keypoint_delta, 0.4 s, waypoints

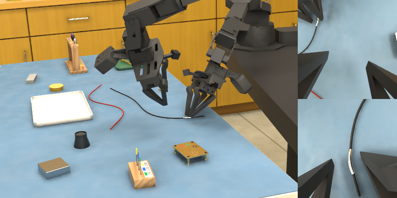R 85 439 1162, -46 83 -30, -21 23 95, 33. L 13 348 1041, 25 92 30, -6 32 -95, 47. Camera 455, -2 32 95, 100 5 0

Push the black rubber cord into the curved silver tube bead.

R509452508502498491499503510 L500500500500499505499501496
